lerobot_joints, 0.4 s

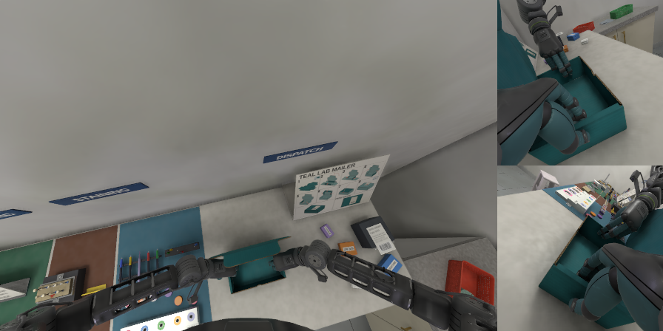R joints -3 56 -64 113 64 -36 -69, 137 -138 44, -1 4 -100, -25 97 4, 17, tips 16 30 123, 23 63 124, 7 63 123, -10 43 55. L joints -9 52 -66 116 -135 29 152, 96 80 57, -21 -10 -97, -21 98 -5, 3, tips 15 -33 123, 23 -52 125, 6 -51 124, -10 -43 55. Torso joints 614. Base. Head 0 66. Camera 219 0 905, 41 0 -91, 0 -100 0
{"right_j1.pos": -2.8, "right_j2.pos": 56.1, "right_j3.pos": -64.4, "right_j4.pos": 112.9, "right_j5.pos": 63.9, "right_j6.pos": -36.3, "right_j7.pos": -69.5, "right_grip.pos": 18, "right_thumb_x.pos": 16.1, "right_thumb_y.pos": 30.5, "right_thumb_z.pos": 123.3, "right_index_x.pos": 22.9, "right_index_y.pos": 63.0, "right_index_z.pos": 124.2, "right_middle_x.pos": 6.6, "right_middle_y.pos": 62.7, "right_middle_z.pos": 123.3, "right_ring_x.pos": -10.0, "right_ring_y.pos": 43.1, "right_ring_z.pos": 54.9, "left_j1.pos": -8.7, "left_j2.pos": 52.1, "left_j3.pos": -65.6, "left_j4.pos": 115.9, "left_j5.pos": -135.0, "left_j6.pos": 29.2, "left_j7.pos": 152.3, "left_grip.pos": 4, "left_thumb_x.pos": 15.1, "left_thumb_y.pos": -33.5, "left_thumb_z.pos": 123.0, "left_index_x.pos": 23.3, "left_index_y.pos": -52.5, "left_index_z.pos": 124.8, "left_middle_x.pos": 6.2, "left_middle_y.pos": -51.2, "left_middle_z.pos": 123.7, "left_ring_x.pos": -9.9, "left_ring_y.pos": -42.7, "left_ring_z.pos": 55.3, "t1.pos": 613.9, "forward.pos": 0.0, "left.pos": 0.0, "turn_left.pos": 0.0, "pan.pos": 0.0, "tilt.pos": 65.9}

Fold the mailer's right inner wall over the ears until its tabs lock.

{"right_j1.pos": -2.6, "right_j2.pos": 57.2, "right_j3.pos": -64.1, "right_j4.pos": 114.1, "right_j5.pos": 65.9, "right_j6.pos": -36.7, "right_j7.pos": -70.1, "right_grip.pos": 37, "right_thumb_x.pos": 15.1, "right_thumb_y.pos": 21.4, "right_thumb_z.pos": 124.3, "right_index_x.pos": 23.9, "right_index_y.pos": 72.0, "right_index_z.pos": 125.2, "right_middle_x.pos": 6.6, "right_middle_y.pos": 72.7, "right_middle_z.pos": 125.3, "right_ring_x.pos": -9.9, "right_ring_y.pos": 39.9, "right_ring_z.pos": 65.6, "left_j1.pos": -8.8, "left_j2.pos": 52.1, "left_j3.pos": -65.5, "left_j4.pos": 115.7, "left_j5.pos": -135.2, "left_j6.pos": 29.1, "left_j7.pos": 152.4, "left_grip.pos": 0, "left_thumb_x.pos": 17.7, "left_thumb_y.pos": -67.5, "left_thumb_z.pos": 106.2, "left_index_x.pos": 21.3, "left_index_y.pos": -44.4, "left_index_z.pos": 121.7, "left_middle_x.pos": 3.7, "left_middle_y.pos": -29.3, "left_middle_z.pos": 107.5, "left_ring_x.pos": -9.9, "left_ring_y.pos": -42.3, "left_ring_z.pos": 55.5, "t1.pos": 614.4, "forward.pos": 0.0, "left.pos": -0.1, "turn_left.pos": 0.0, "pan.pos": 0.0, "tilt.pos": 65.9}
